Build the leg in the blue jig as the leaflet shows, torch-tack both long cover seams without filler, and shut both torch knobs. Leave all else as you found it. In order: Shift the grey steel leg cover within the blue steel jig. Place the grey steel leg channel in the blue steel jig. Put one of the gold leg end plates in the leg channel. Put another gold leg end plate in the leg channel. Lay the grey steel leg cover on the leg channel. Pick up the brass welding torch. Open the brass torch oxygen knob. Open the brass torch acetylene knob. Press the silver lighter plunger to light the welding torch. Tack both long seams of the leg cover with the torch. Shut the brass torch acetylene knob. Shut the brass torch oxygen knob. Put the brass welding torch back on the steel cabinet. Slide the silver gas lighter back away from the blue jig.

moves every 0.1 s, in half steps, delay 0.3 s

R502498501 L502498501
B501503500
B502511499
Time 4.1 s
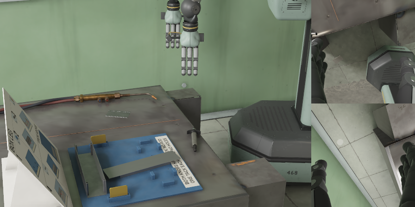C525 R519667793501600500493500400126t500425645i523574647m500574647r477574647e560568848 L531664704500600501507499600126t500576645i523426647m500426647r477426647e582546671

B505522498
B508532498
B510542498
B511550497
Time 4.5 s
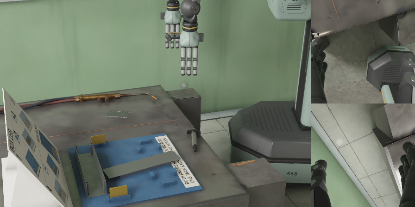C525 R518667790501600500493500400126t500425645i523574647m500574647r477574647e559568847 L530664701500600500508500600126t500576645i523426647m500426647r477426647e582546669

B513556496
B514559496
B515562496
B515564496
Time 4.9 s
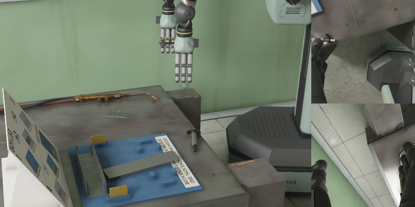C525 R512667772501600500492500400126t500425645i523574647m500574647r477574647e554569830 L523664683500600501509499600126t500576645i523426647m500426647r477426647e575546653

B514563496
B514560496
B513556496
B511549496
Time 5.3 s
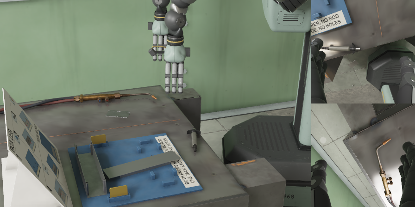C525 R504667747501600500491500400126t500425645i523574647m500574647r477574647e547568805 L514665658500600501510499600126t500576645i523426647m500426647r477426647e565546627

B509541497
B507531498
B505521499
B503511499
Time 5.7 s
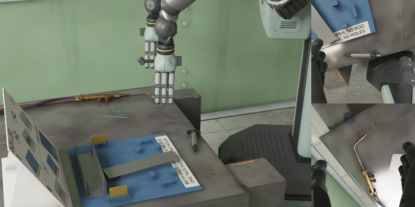C525 R496667725501600500490501401126t500425645i523574647m500574647r477574647e540568782 L505665636500600501511499599126t500576645i523426647m500426647r477426647e556546604

B505504500
B515506500
B528512500
B539517500
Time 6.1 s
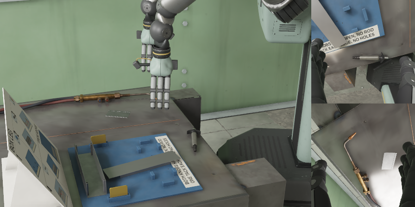C525 R494667718501600500489500401126t500425645i523574647m500574647r477574647e537568773 L502665629500600501511499599126t500576645i523426647m500426647r477426647e552546594

R497504497 B543519500
B540518500
B532514500
B519509500
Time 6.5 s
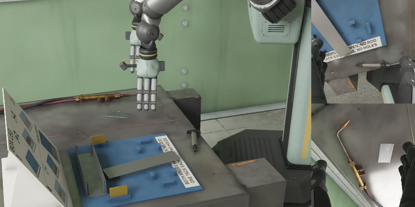C525 R480668714501600500489500401126t500425645i523574647m500574647r477574647e525569769 L488665625500600501511499599126t500576645i523426647m500426647r477426647e540546591

hold
hold
hold
hold
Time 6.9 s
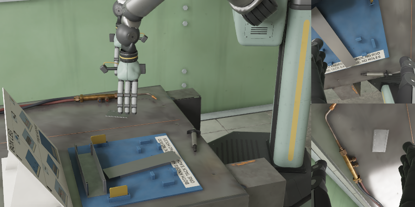C525 R467668710502600500489500401126t500425645i523574647m500574647r477574647e510568765 L475665621500600501511499599126t500576645i523426647m500426647r477426647e526546586

hold
hold
hold
hold
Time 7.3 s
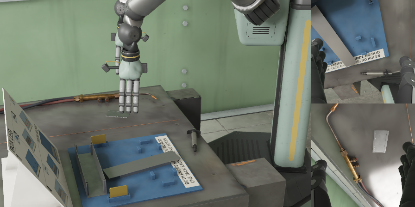C525 R468667710501600500489500401126t500425645i523574647m500574647r477574647e511568765 L477664621500600501511499599126t500576645i523426647m500426647r477426647e526546586

hold
hold
hold
L501496498500498500500
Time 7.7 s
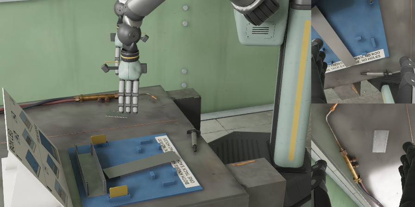C525 R468667710501600500489500401126t500425645i523574647m500574647r477574647e511568764 L476664621500600501511499599126t500576645i523426647m500426647r477426647e526546586

L501494490499494502500
L501490482498488501500
L501488473497482503500e510494494
L499484466499476504500e517492490
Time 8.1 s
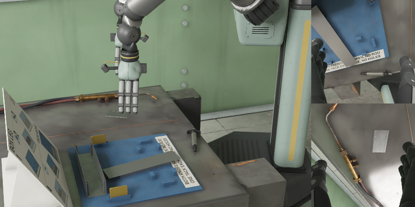C525 R468667710501600500489500401126t500425645i523574647m500574647r477574647e511568764 L476664620500600501510499599126t500576645i523426647m500426647r477426647e526546586

L501482459499470504500e521494485
L503480451496466505500e526494482
L505478445496462505500e529492479
L507478440498456506500e533494478
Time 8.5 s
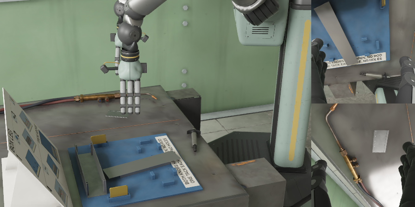C525 R468667710501600500489500401126t500425645i523574647m500574647r477574647e511568764 L476662614497600500495500600126t500576645i523426647m500426647r477426647e530545584

L510478436500450506500e538496475
L515478433500446506500e541498472
L518480430500444508500e544500471
L522484429500440508500e546504471
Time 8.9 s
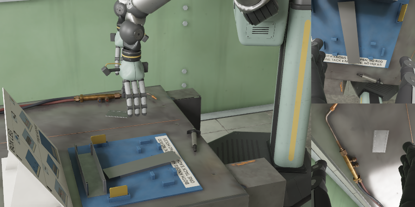C525 R468667710501600500489500401126t500425645i523574647m500574647r477574647e511568764 L477658601494600497464500593126t500576645i523426647m500426647r477426647e537543578

L525486432502436507500e548510470
L529490433504434507500e550514469
L532496436507434506500e549518468
L535500441509432507500e548524470
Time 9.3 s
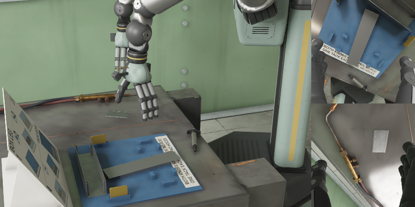C525 R468667710501600500489500401126t500425645i523574647m500574647r477574647e511568764 L480654585490599495427496568126t500576645i523426647m500426647r477426647e548543571

L535508450509430507500
L537514456509430505500
L537520465512430503500e539540472
L534526474514432502500e535548472
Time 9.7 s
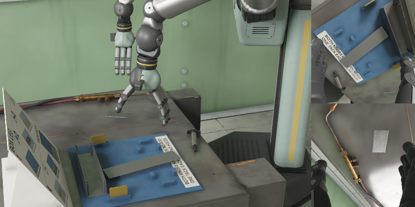C525 R468667710501600500489500401126t500425645i523574647m500574647r477574647e511568764 L487654571488599496403489523126t500576645i523426647m500426647r477426647e561547564

L532532484515434500500e528554475
L529536494513434497500e523554477
L526540505516436496500e516558480
L521540514516438496500e511560482
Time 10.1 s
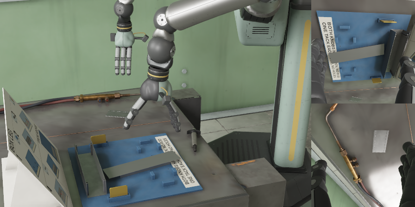C525 R468667710501600500489500401126t500425645i523574647m500574647r477574647e511568765 L494660564487599500406488469126t500576645i523426647m500426647r477426647e571556558

L515542521514440494500e502564484
L509540527512446493500e497562487
L505538535512448493500e488558492
L500534537513450491500e485554494
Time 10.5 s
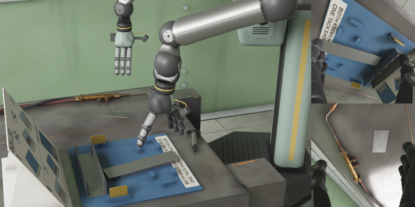C525 R468667710501600500489500401126t500425645i523574647m500574647r477574647e511569765 L499669566489599506432496427126t500576645i523426647m500426647r477426647e576568553

L497532539511452491500e478550498
L493526540507456490500e474546497
L491522539505460491500e468540501
L485518537502462492500e468532503
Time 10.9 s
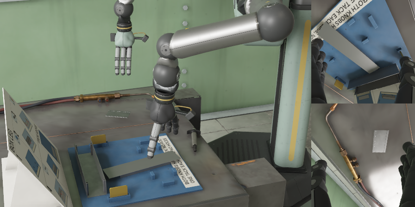C525 R468667710501600500489500401126t500425645i523574647m500574647r477574647e511568765 L500678573491599512465509407126t500576645i523426647m500426647r477426647e574580551

L486514535502464492500
L487510532500468492500
L486506529498470491500
Re500502494 L482502526498472493500e464516509
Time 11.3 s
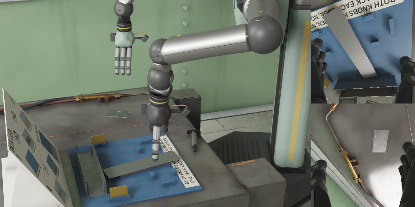C525 R468667710501600500489500401126t500425645i523574647m500574647r477574647e511568765 L497683581494599514496514401126t500576645i523426647m500426647r477426647e568588552

L483500522495474495500e467506507
L482496520495472496500e464504509
L485494517495478496500e469502508
L488494513494482498500e471502508
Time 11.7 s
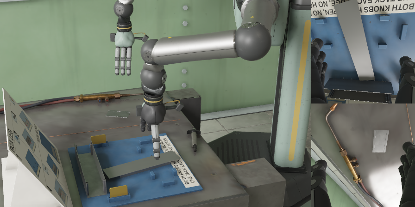C525 R468667710501600500489500401126t500425645i523574647m500574647r477574647e511568764 L494684587497599512518512402126t500576645i523426647m500426647r477426647e562593553

L487492511494482498500e475498508
L489494509494484498500e477498508
L490492507496488501500e479498507
L492494506496490499500e484498506
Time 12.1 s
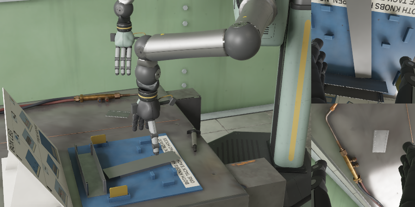C525 R468667710501600500489500401126t500425645i523574647m500574647r477574647e511568765 L490684590498600508535508407126t500576645i523426647m500426647r477426647e555593555

L495494505496492499500
L497494503498494501500
hold
hold
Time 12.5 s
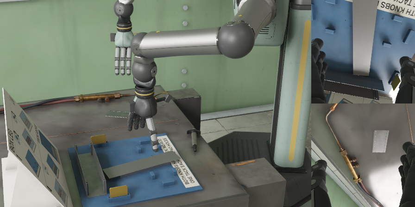C525 R468667710501600500489500401126t500425645i523574647m500574647r477574647e511568764 L488683591499600504544505410126t500576645i523426647m500426647r477426647e551592556

L500498500
hold
hold
hold
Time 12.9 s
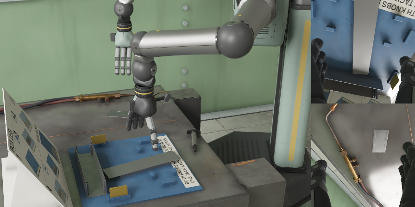C525 R468667710501600500489500401126t500425645i523574647m500574647r477574647e511568765 L487682592498600504545504411126t500576645i523426647m500426647r477426647e551592556

hold
L503496503
L503494503
hold
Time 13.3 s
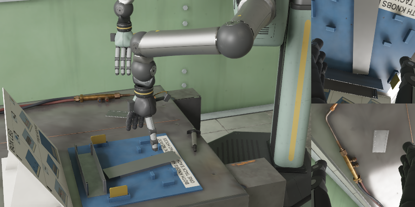C525 R468667710501600500489500401126t500425645i523574647m500574647r477574647e511569765 L487683591498600504545504411126t500576645i523426647m500426647r477426647e551592556

hold
L502498501
hold
L502500501
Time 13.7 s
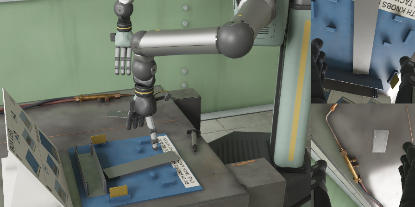C525 R468667710501600500489500401126t500425645i523574647m500574647r477574647e511569765 L487682592498600504545504411126t500576645i523426647m500426647r477426647e551592556

R502496501e501504496 L502506501e493506502
Re502508499 L502516501e493516502
Re502512499 L501522502e493528502
Re504514499 L502528501e493534502
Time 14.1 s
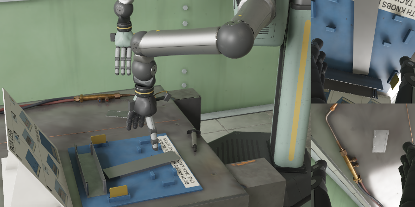C525 R468667710501600500489500401126t500425645i523574647m500574647r477574647e511569765 L487683592498600504545504411126t500576645i523426647m500426647r477426647e551592556

Re505516497 L502530501e495534503
R501498502e505516497 L502526501500500500500e495532503
Re503512497 L502520501e495524503
R502500501e501510496 L501512502e495516503
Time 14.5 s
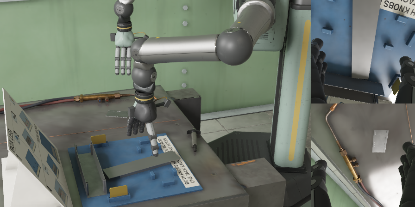C525 R468667710501600500489500401126t500425645i523574647m500574647r477574647e511571765 L487689592498600504545504411126t500576645i523426647m500426647r477426647e551597556

L501504502
hold
hold
hold
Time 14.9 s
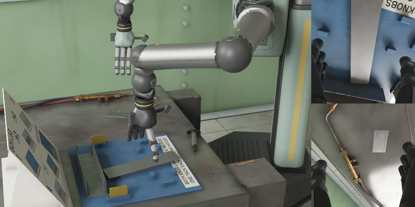C525 R468667710501600500489500401126t500425645i523574647m500574647r477574647e512573765 L487693592498600504545504411126t500576645i523426647m500426647r477426647e551603556

L498510499t500497500i500503500m500503500r500503500
L494520498t500494500i500506500m500506500r500506500
L492524498498500499500t500491500i500509500m500509500r500509500
L492524500t500490500i500510500m500510500r500510500
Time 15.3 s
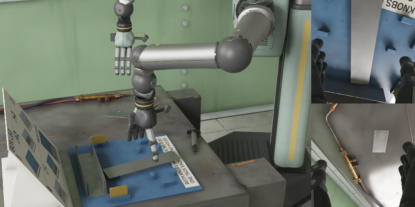C525 R468667710501600500489500401126t500425645i523574647m500574647r477574647e512573765 L487693592498600504545504411126t500576645i523426647m500426647r477426647e551603556

L496524501t500490500i500510500m500510500r500510500
L498522499t500492500i500511500m500511500r500511500
L498522499t500493500i500511500m500511500r500511500
L500518500t500494500i500511500m500511500r500511500
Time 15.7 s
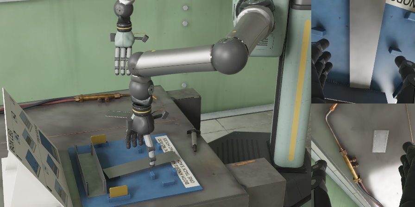C525 R468667710501600500489500401126t500425645i523574647m500574647r477574647e512573765 L485699591499600503545503411111t500566645i523437647m500437647r477437647e548604558

L501510502t500494500i500511500m500511500r500511500
Lt500493500i500504500m500504500r500504500
L502498501t500492499i500504500m500504500r500504500
Lt500490500i500503500m500503500r500503500
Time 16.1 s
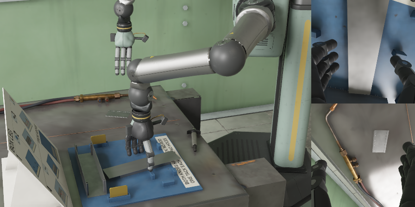C525 R468667710501600500489500401126t500425645i523574647m500574647r477574647e512573765 L485704591499600503545503411090t500558646i523450647m500450647r477450647e547606558

Lt500498500
Lt500488500i500509500m500509500r500509500
Lt500500499i500501500m500501500r500501500
Lt500497500i500499500m500499500r500499500
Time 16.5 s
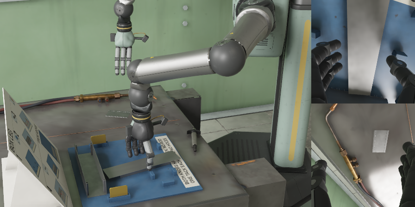C525 R468667710501600500489500401126t500425645i523574647m500574647r477574647e512573765 L485704591499600503545503411077t500550645i523455647m500455647r477455647e547606558

L502504501t500498500i500500499m500500499r500500499
L502516501i500505500m500505500r500505500
L501522502t500496500i500505500m500505500r500505500
L501516502t500496499i500505500m500505500r500505500
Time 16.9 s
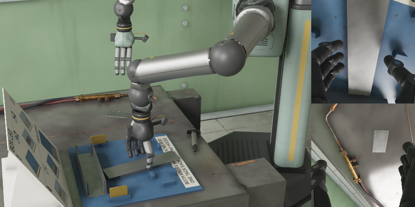C525 R468667710501600500489500401126t500425645i523574647m500574647r477574647e512573765 L485704591498600503545503411071t500547645i523458647m500458647r477458647e547606558

L502508501t500496500i500505500m500505500r500505500
Lt500495500i500505500m500505500r500505500
Lt500495500i500505500m500505500r500499500
Lt500495500i500505500m500505500r500498500
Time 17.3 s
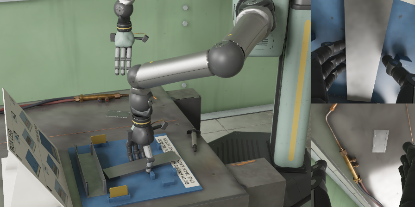C525 R468667710501600500489500401126t500425645i523574647m500574647r477574647e512573765 L485708591499600503545503411062t500543645i523462647m500462647r477462647e546607559

Lt500497500i500501500m500501500r500502500
Lt500494499i500502499m500502499r500505499
Lt500490498i500504499m500504499r500506499
hold
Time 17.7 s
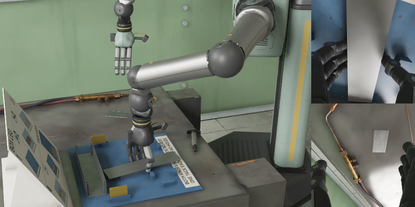C525 R468667710501600500489500401126t500425645i523574647m500574647r477574647e512573765 L485708591499600503545503411057t500540645i523466647m500466647r477463647e546607559

Li500505500m500505500r500505500
Lt500491499
hold
Li500505499
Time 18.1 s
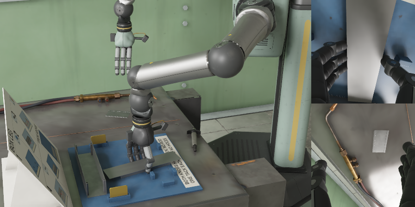C525 R468667710501600500489500401126t500425645i523574647m500574647r477574647e512573765 L485708591499600503545503411055t500539645i523466646m500466646r477466646e546607559

hold
L501484502
L499462502
L500444500
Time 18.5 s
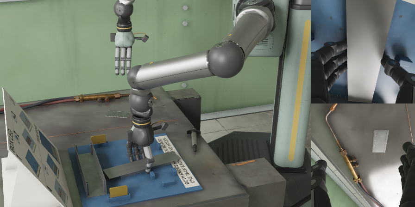C525 R468667710501600500489500401126t500425645i523574647m500574647r477574647e512573765 L485708591499600503545503411055t500539645i523466647m500466647r477466647e546607559

L502438501
L500440500500498500500
L496448501500496500500
L492462500500486500500
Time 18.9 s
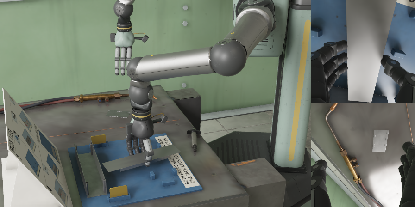C525 R468667710501600500489500401126t500425645i523574647m500574647r477574647e512573765 L485700591498600503545504411055t500539645i523466647m500466647r477466647e547605558

L489478501500470500500
L489490501500460500500
L489496501500458500500
L487498501500458500500
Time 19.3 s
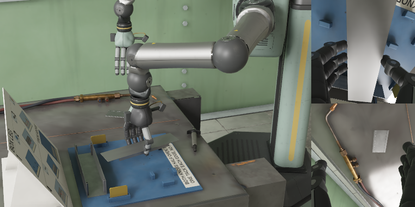C525 R468667710501600500489500401126t500425645i523574647m500574647r477574647e512573765 L483691591498600503552504415055t500539645i523467647m500466647r477466647e548603557

L485498502498458499500e483496508
L485498502498456499500
L485496500499456502500
L485498500499458502500
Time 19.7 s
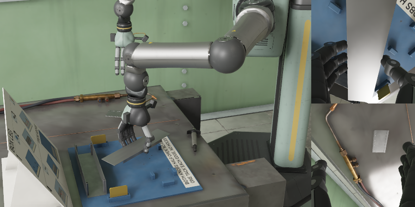C525 R468667710501600500489500401126t500425645i523574647m500574647r477574647e512573765 L481691591498600503577504436055t500539645i523466647m500466647r477466647e546604558

L485498500500458500500
L487498501500458500500
L485498500500458500500
L485498502499458502500
